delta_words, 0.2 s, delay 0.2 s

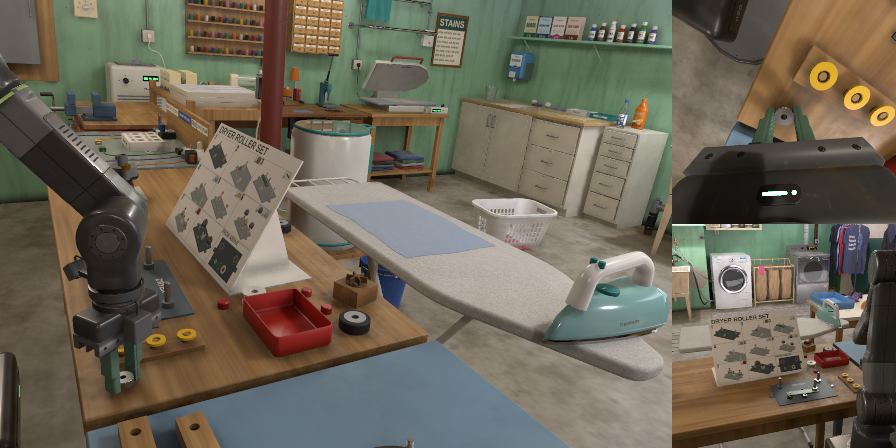R -264 485 630, 0 100 1, 42 -1 91, 26. Base. Camera 501, 3 34 94, 100 -9 0

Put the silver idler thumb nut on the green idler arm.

R left 1 up 11 away 2 ccw 1 close 26 B500500500
